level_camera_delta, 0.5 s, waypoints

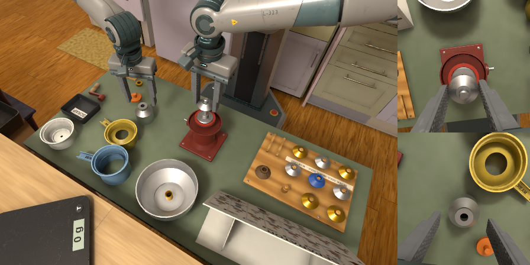R -184 624 577, 0 100 0, -99 0 17, 76. L 29 529 480, 0 100 0, -87 0 49, 50. Base. Camera 716, 1 82 58, 100 -2 0

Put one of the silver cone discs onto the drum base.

R500500500 L500548500500500500494 B500500500
